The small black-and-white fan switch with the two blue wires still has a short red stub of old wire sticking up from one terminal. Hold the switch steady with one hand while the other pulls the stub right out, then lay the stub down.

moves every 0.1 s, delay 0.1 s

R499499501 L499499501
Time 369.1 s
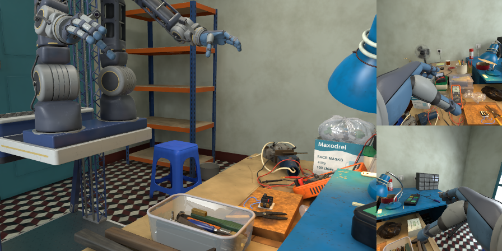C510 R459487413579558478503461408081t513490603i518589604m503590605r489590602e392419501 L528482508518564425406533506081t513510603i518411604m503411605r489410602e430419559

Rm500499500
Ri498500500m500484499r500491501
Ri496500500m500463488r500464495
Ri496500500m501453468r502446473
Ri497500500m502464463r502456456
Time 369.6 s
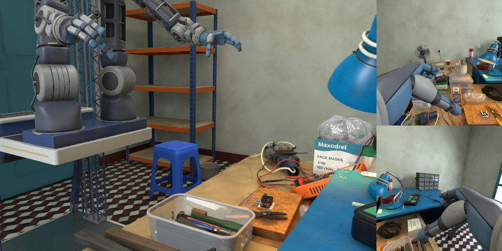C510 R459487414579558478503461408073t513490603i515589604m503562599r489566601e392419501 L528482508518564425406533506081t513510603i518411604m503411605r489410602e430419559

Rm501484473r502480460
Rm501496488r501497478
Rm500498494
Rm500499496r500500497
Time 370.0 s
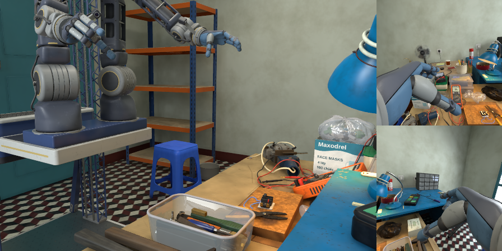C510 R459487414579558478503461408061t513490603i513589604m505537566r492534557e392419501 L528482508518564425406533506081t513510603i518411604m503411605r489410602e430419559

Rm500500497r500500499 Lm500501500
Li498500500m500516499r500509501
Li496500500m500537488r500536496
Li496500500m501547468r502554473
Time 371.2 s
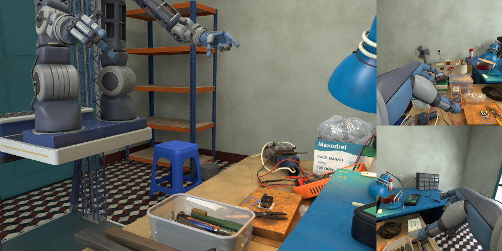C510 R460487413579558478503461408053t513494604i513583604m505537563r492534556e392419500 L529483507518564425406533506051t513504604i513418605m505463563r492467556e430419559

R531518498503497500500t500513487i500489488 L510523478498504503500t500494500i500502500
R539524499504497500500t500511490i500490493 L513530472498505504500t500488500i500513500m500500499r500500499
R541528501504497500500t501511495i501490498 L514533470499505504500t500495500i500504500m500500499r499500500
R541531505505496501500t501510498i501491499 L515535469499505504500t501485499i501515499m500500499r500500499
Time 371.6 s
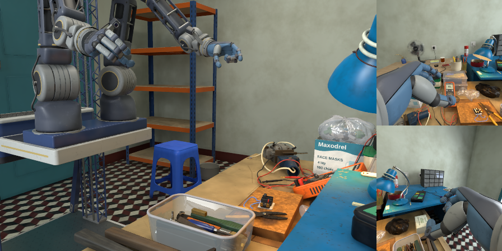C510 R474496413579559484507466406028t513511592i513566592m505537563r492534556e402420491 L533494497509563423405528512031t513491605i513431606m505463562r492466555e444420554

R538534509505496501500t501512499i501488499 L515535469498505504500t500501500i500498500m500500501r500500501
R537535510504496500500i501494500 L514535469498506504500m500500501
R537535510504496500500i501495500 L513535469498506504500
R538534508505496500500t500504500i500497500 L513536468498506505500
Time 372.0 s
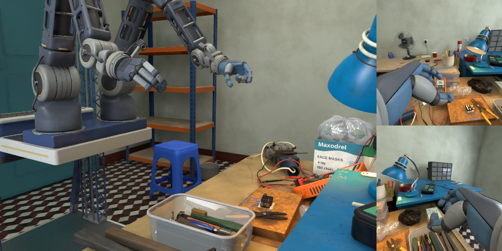C510 R491511416579560493513473405010t514523591i514555592m505537563r492534556e417424479 L540510483499562421404523519028t513489605i513432606m505463563r492466556e464426546

R539534507505496501500t500495499i501495498m500500499r500500499 L513536468498505505500
R540534505505496501500t500504497i502489495m500500498r500500498 L513536470499505504500
R540534505505497500500t500501500i500499500m501500500r500500499 L512536470498505504500
R539535505504497500500t501508498i501494498m500500499r500500499 L511537469498506504500
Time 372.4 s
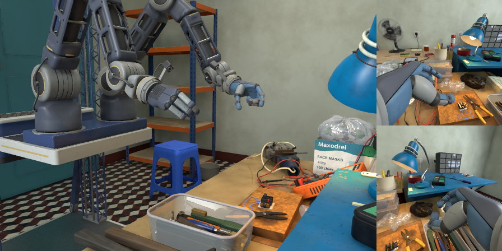C510 R508526419579561502518480404005t514525589i516548589m505537561r492534554e433433470 L545525470488560421405517526031t513490605i513431605m505463563r492466556e481437536

R538535505504496500500t501500502i499506503m500500501r500500501 L510538469498506504500
R537536505505496500500t500499501 L510538470499505504500e530538485
R536537504505496501500 L509538471499505505500
R536538505504496501500 L508539472498505505500
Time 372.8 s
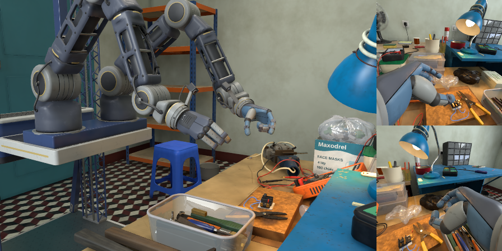C510 R525542422578561511524487404005t515527590i515552592m505537562r492534555e447446463 L550542456478557421407511534031t513490605i513431605m505463563r492466556e495453529

R535538505504496500500 L506540472498505504500
R531537505504497500500 L504538474498505503500
R526534504504497500500 L501534477499504503500
R520529504503498500500 L499528482499503503500
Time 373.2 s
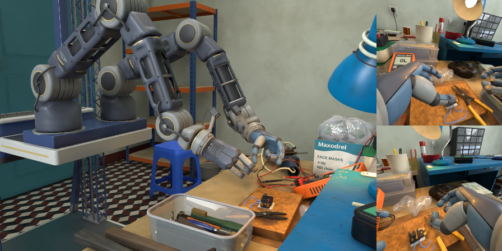C510 R539559424577561519529493405006t514526590i515553592m505537562r492534555e458461457 L552559445468553421409506541031t513490605i513431605m505463563r492466556e505471522

R514524503 L498523487
R510517503 L498517492
R506511501 L498511494
R502505501 L498505497
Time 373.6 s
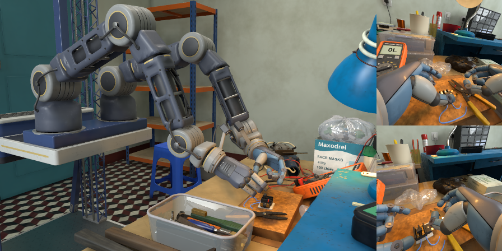C510 R545568425577561521530495405006t514526590i515553592m505537562r492534555e464472455 L551568439466552422410505543031t513490605i513431605m505463563r492466556e507482518

hold
hold
R500499500 L500499501
hold
hold
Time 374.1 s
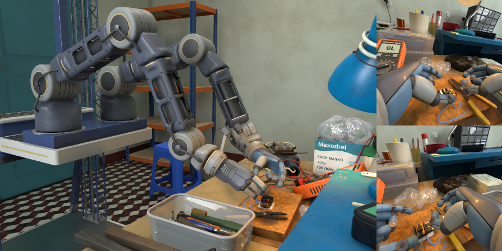C510 R546569425577561521530495405006t514526590i515553592m505537562r492534555e465473455 L551569439466552422410505543031t513490605i513431605m505463563r492466556e507483518

L500498501
hold
L499498501
hold
hold
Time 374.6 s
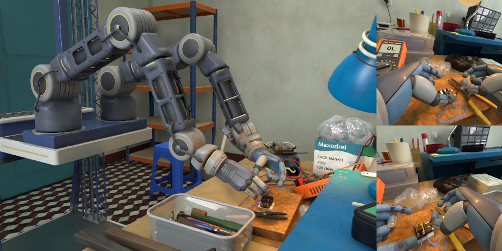C510 R546569425577561521530495405006t514526590i515553592m505537562r492534555e465474455 L551569439466552422410505542031t513490605i513431605m505463563r492466556e507483518

R500500501 L499502498t500494500i500505500
R501502501 L499506495
R503504501 L498512492
R504505500500499500500 L497516491t500496500i500505500
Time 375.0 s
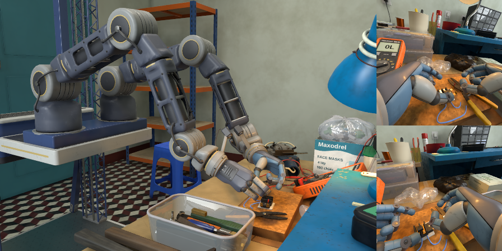C510 R546570425577561521530495405006t514526590i515553592m505537562r492534555e465474455 L551571437466552422410505542024t513486605i513435606m505463563r492466556e507484517

R504506501e505508502 L497516493t500496500i500505500
R503507501 L498513496t500496500i500505500
R503507501 L499509498t500495500i500506500
R502507500 L500505499500499499500t500495500i500505500
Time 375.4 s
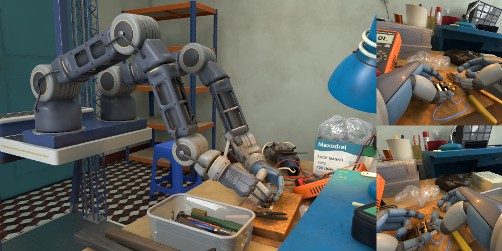C510 R548573426576561522531495405006t514526590i515553592m505537562r492534555e467477456 L550578435466552422410505543017t513482605i513440606m505463563r492466556e508491515

R502507501 L500502500t500495500i500506500
R501507501 Lt500495500i500506500
R501506501 Lt500494498i500506498r500500499
R501505501 Lt501481494i503519493m500500498r500500498
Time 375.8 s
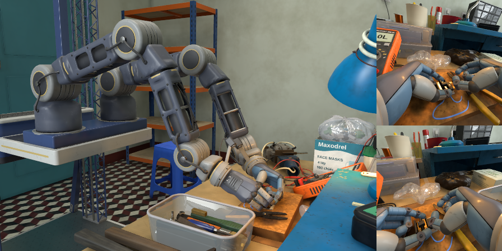C510 R549577426576561522531495405006t514526590i515553592m505537562r492534555e468480456 L550579434467552421409505542012t513478605i513445606m505463563r492466556e508492514

R500503501 L499501501t502470488i505529487m500500497r500500497
R500502500 L499503501t503468486i506531485
L499504500m500500497r500500498
L499506500m500500497r500500498
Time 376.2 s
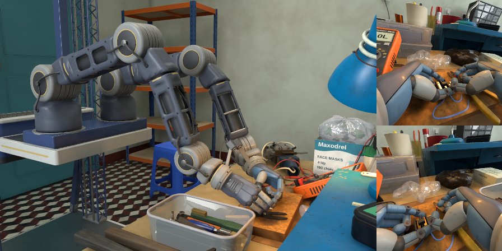C510 R549579426576561522531495405006t514526590i515553592m505537562r492534555e469482455 L550579434467552421409506542009t515476604i513446605m505463560r492466553e508492514

L499508501r500500498
L499509501m500500497r500500498
hold
Lm500500498r500500498
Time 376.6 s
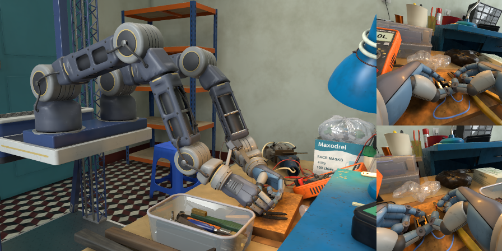C510 R549579426576561522531495405006t514526590i515553592m505537562r492534555e469483455 L551579434467551421409507542009t517477605i513447605m505463557r492466551e508494514

Lm500500498r500500498
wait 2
Lm500499498r500499499
R499498501
R499497501
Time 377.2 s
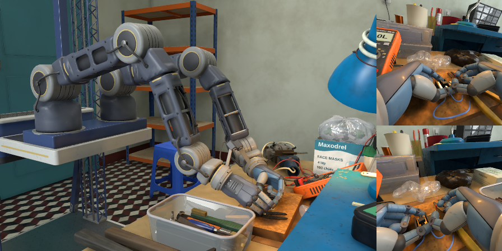C510 R549579426576561522531495405006t514526590i515553592m505537562r492534555e469483455 L551579434467551421409507542009t517477605i513447605m505462553r492466548e508494514

hold
Lr500499499
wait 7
R499499500
hold
R500499500500499501500t500506500i500495500
R501499499
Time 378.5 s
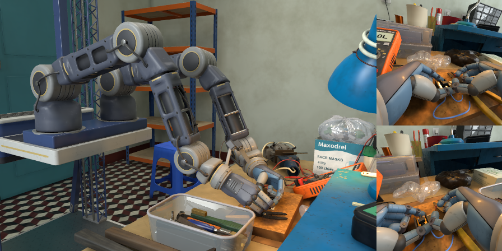C510 R549578426576561521531495405006t514526590i515553592m505537562r492534555e468482455 L551579434467551421409507542010t517477605i513447605m505462553r492464547e508494514

R502499498i500495500
Rt500503500i501495500
Rt500502500i501495500
R500499500t500502500i501495499
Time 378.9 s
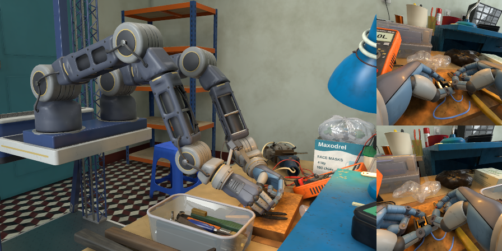C510 R550578425576562522532495405000t514532591i515548592m505537562r492534555e468482455 L551579434467551421409507542010t517477605i513447605m505462553r492464547e508494514

Rt500503500i500496499
Rt500501499i500498499
Rt501504497i501496497m500500499r500500499
Ri501495497m500500498r500500498
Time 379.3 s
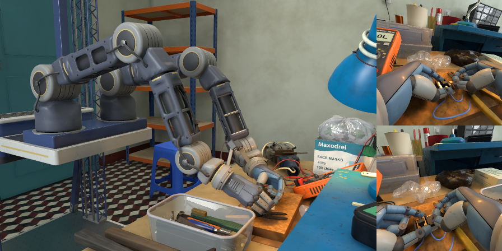C510 R550578425576562522532495405000t514533591i516544592m505537562r492534555e468483455 L551579434467551420409507542010t517477605i513447605m505462553r492464547e508494514

Rt501504498
Rm500500498r500500498
Rt501504498i501495497m500500498
R501498501t501505498m500500498r500501498
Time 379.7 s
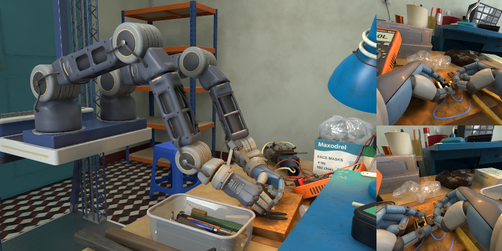C510 R550578425576562522532495405000t514534590i516543591m505537560r492534553e468483455 L551579434467551420409507542010t517477605i513447605m505462553r492464547e508494514

R501497501i501494497m500500498
R501496501t501506497i501494496m500500498r500501498
R502496501i501493496
R502495501t502507496i502492495
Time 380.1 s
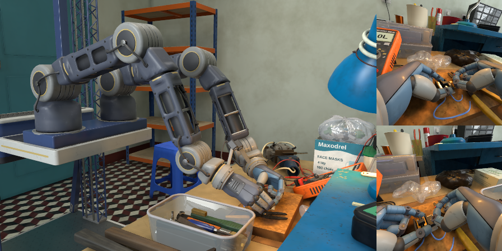C510 R550578425575562522532495405000t514534590i516543592m505537558r492535551e468482455 L551579434467551420409507542010t517477605i513447605m505462553r492464547e508494514

R502494500t502508496
R500496500i500492494
R500496500t502508496i502492495m500500499
R500496500t502509495i502491494
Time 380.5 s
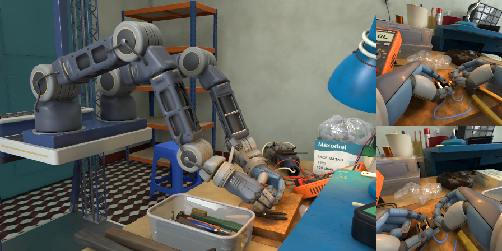C510 R551577425576561522532495405000t514534589i516542591m505537557r492535550e468481456 L551579434468551420409507541010t517477605i513447605m505462553r492464547e508494514

R500495500t502510495r500500499
R500494500i502490493
R500493500t502511494
R500492499t502512493i502489492m500501499r500500499
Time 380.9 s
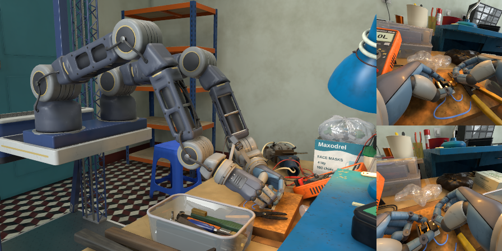C510 R551575425576562522532495405000t514535590i516542591m506537556r492535550e468480456 L551579434468551420409507541010t517476605i513447605m505462553r492464547e508494514

R500491499t502511494m500501498r500501498
R500492499t501506497i501494496m500500498
R500494500t501500500i500499499m500500498r500501498
Rm500500499r500500499
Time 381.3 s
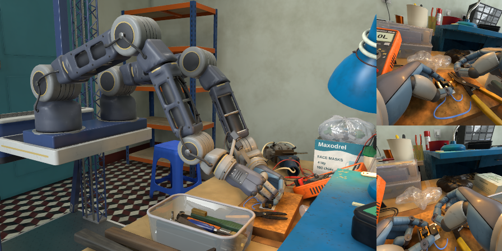C510 R551572425576562522532495405000t514535590i516542591m506537554r492536548e467478456 L551579434468551420409507541010t517476605i513447605m505462553r492464547e508494514

Rt501500499m500500501r500499501
Rm500500502r500499503
Rm500500503
R499499500499500501500t500500499i500500499m500500502 L496507502
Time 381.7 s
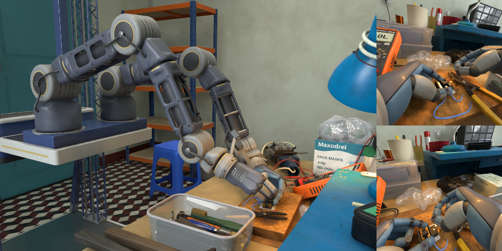C510 R551571425576562522532495405000t514534590i516543591m506537554r492535548e467477456 L551579434468551420409507541010t517476605i513447605m505462553r492464547e508494514

R499498499498498502500t500495501i500506501m500499503r500499503 L496505502
R499498499497496505500t500489502i499514501m500499504r500499504 L497502502
R499498498495494508500t500486502i498516501m500500505r500499505 L497500501
R499499499493492511500m500500504 L498498501
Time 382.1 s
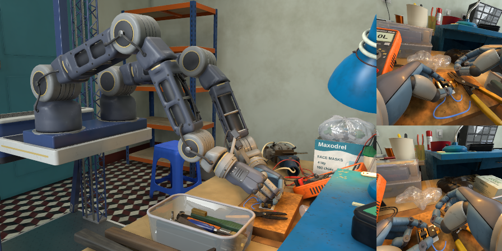C510 R551571424573565523535494406001t514529590i516549592m506536558r492534552e467477456 L551579434467552421409506542009t516476605i513447605m505462553r492464547e508493514

R499501499491491512500t500495499 L499498503
R499502501491490513500t500499499 L501498505
R500503501491490513500i500500499 L503498508t501470487i506529486r500499500
R500502501491490513500 L503499510t500478492i504522491r500499499
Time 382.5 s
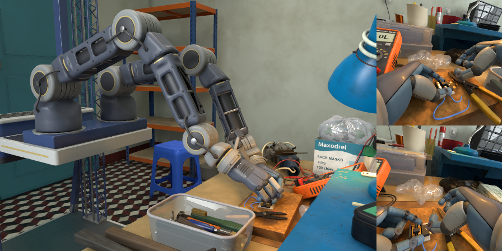C510 R550572424557579523548490413016t514519590i514560592m506536562r492534555e467475459 L551579435467552421409505542009t515476605i513446605m505462553r492464547e508492514

R500503502491490514500i500499499 L503499510t499485495i503516495
R501502502491489514500i500499500 L503499509
R501503502491489513500 L503500507
R501504501491490513500 L501501505
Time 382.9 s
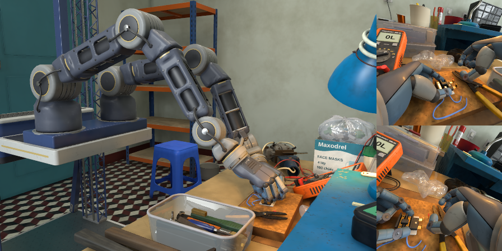C510 R550574425537591518563490423015t514520590i514559591m506536562r492534555e469474462 L552579439467552421409505542010t514477604i514446606m505462553r492463546e509491516

R502504503491490513500 L500501503
R502503503491490513500 Lt500483495i502518494r500500501
R501503502492491512500 L499501500t500480494i503521492
R501503502493492511500 L499501500t500477492i503524490
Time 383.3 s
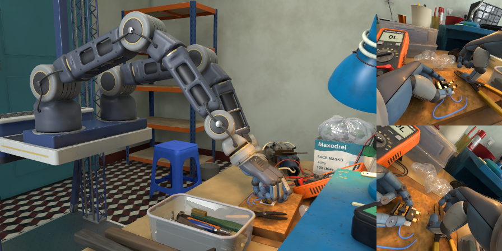C510 R550576425516598510575494434015t514520590i514559591m506536562r492534555e471476464 L553579441467552421409505542010t515476604i513445606m505462553r492463546e510491517

R501502502494493509500 Lt501474490i504527488
R501502502495495507500 Lt501472488i502529486
R500503501497497504500 Lt501469486i502532484
R500503501498498502500
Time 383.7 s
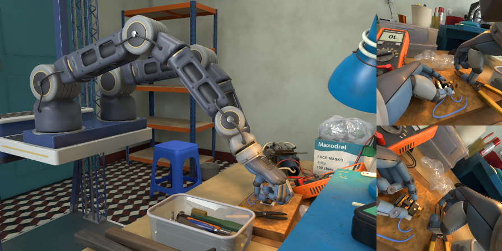C510 R551578425502600501582499442015t514520590i514559591m506536562r492534555e472478466 L553579441467552421409505542009t515476604i514446606m505462553r492463547e510492517

hold
R500500501500500500500
hold
hold
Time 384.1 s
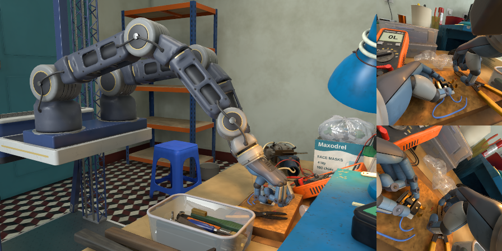C510 R551579425500600500583500444015t514520590i514559591m506536562r492534555e473479466 L553579441467552421409506542009t515476604i513446606m505462553r492463547e510492517

R499498501500497500500t500505500i500495500
R500499501500493500500
R501499500500488500500i500495500
R501500500500484500500i500497500
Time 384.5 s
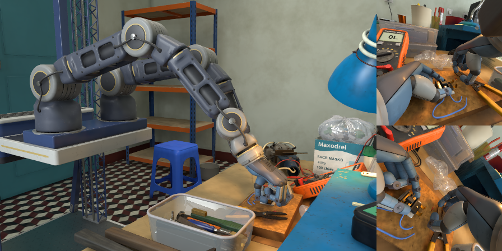C510 R551579426500600500586500450009t514523590i515555592m506536562r492534555e472479464 L553579441467552421409506542009t515476604i513446606m505462553r492463547e510492517

R501499500500482500500t500501500
R501499500500482500500t500502500i500499500
R501499500501482500500t500500499i500497499
R501500500501483499500t501505498i502493497m500500498r500500498
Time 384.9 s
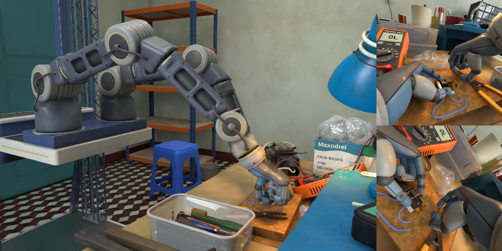C510 R552579426499600500596500474006t514526590i515553592m506536562r492534555e465482450 L553579441467552421409506542009t515476604i513446606m505462553r492463547e510492517

R500500500500483499500t500501499i500498499m499500500r499500500
R500500501500482500500t500500501i499502501m500500501r500500501
R500500500500482500500i499504502r500500501
R500501500500482500500
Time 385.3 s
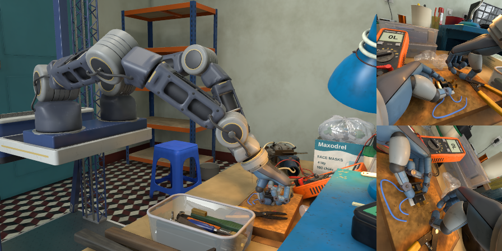C510 R552580425500600500600500499004t514527590i515550591m505536562r491534555e457492437 L553579441467552421409506542009t515476604i513446606m505462553r492463547e510492517

R500501500500482500500
R500501500500483499500
R500500500500486499500
R500501501500490500500
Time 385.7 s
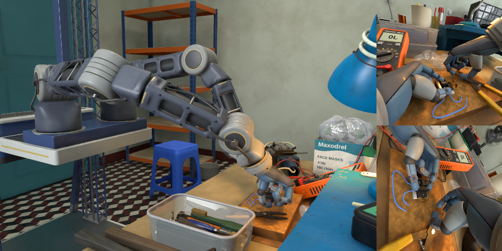C510 R552580425500600500597500524005t514526590i515552592m506536562r491534555e453503432 L553579441467552421409506542009t515476604i513446606m505462553r492463547e510492517

R499503501500495500500
R499504501500498500500
R499504501
R500503501
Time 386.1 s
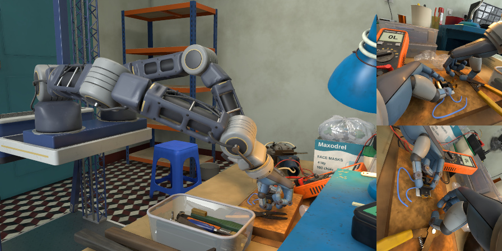C510 R552582425500600500595500531005t514526590i515552592m506536562r491534555e454508432 L553579441467552421409506542009t515476604i513446606m505462553r492463547e510492517

R500502500
R500501500
hold
R499500501
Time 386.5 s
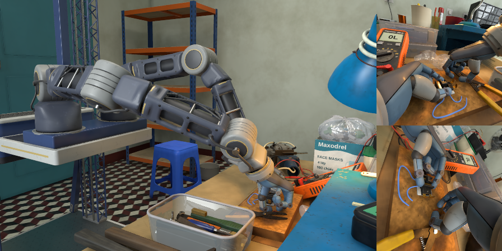C510 R552583425500600500595500531005t514526590i515552592m506536562r491534555e454509432 L553579441467552421409506542009t515476604i513446606m505462553r492463547e510492517

hold
hold
hold
Rt500506500i500495500
hold
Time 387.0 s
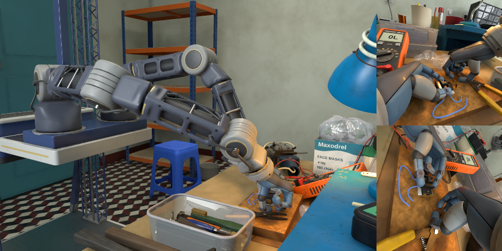C510 R552583425500600500595500531005t514526590i515552592m506536562r491534555e454509432 L553579441467552421409506542009t515476604i513446606m505462553r492463547e510492517

Ri500495500
Rt500503500i501495500
Rt500502500i501495500
Rt500503500
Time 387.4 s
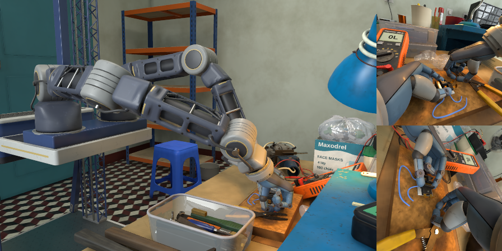C510 R552583425500600500595500531000t514532591i516546592m506536562r491534555e454509432 L553579441467552421409506542009t515476604i513446606m505462553r492463547e510492517

Rt500504500
Rt500500499i500498499
Rt501503497i501496497m500500498r500500499
Ri501495497m500500497r500500497
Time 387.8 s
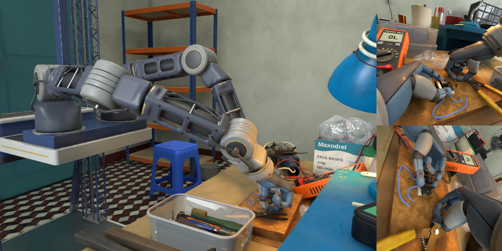C510 R552583425500600500595500531000t514533591i516544592m506536562r491534555e454509432 L553579441467552421409506542009t515476604i513446606m505462553r492463547e510492517

Rt501504498
Rm500500497
Rt500502499i500498498m500500497r500500498
Ri500498499r500500498
Rr500501498
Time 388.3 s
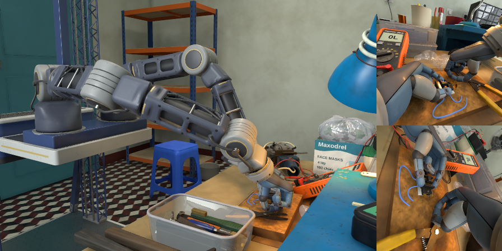C510 R552584425500600500595500531000t515533590i517543592m506536558r492534552e454509432 L553579441467552421409506542009t515476604i513446606m505462553r492463547e510492517

hold
hold
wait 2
R500497501
R500496501
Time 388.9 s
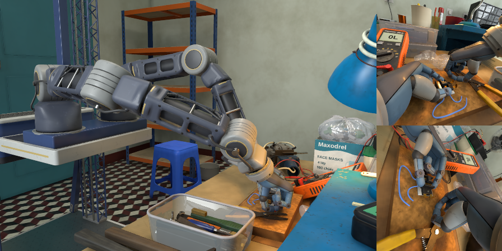C510 R552583425500600500595500531000t514533590i517543592m506536557r491535550e454509432 L553579441467552421409506542009t515476604i513446606m505462553r492463547e510492517

R499494501
R499493500
R499493500
R500494500
